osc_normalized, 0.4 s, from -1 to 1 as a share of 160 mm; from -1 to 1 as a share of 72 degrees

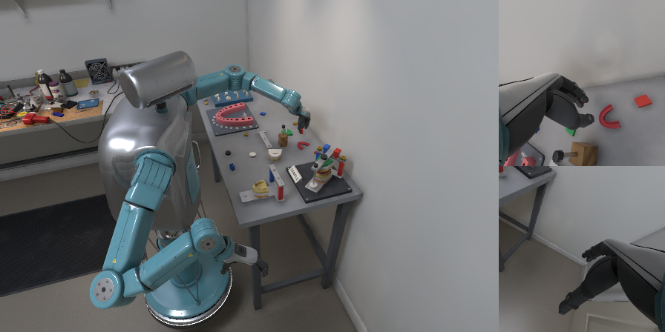R 318 -395 112, -9 0 -100, 100 0 -9, 96, tips 15 -12 123, 21 106 124, 4 106 125. L 634 359 105, 0 -1 -100, -61 -79 1, 25, tips 15 -27 125, 24 -67 125, 7 -67 126. Base. Camera 341 -912 963, 2 76 -65, 100 -5 -4

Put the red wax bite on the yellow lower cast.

[0.000, 0.000, 0.000, 0.000, 0.000, 0.000, -1.00, 0.000, 0.000, 0.000, 0.000, 0.000, 0.000, 0.000, 0.000, 0.000, 0.044, 0.062, -0.383, 0.002, 0.001, 0.285, 0.47, 0.000, 0.000, 0.000, 0.000, 0.000, 0.000, 0.000, 0.000, 0.000, 0.000, 0.000, 0.000]
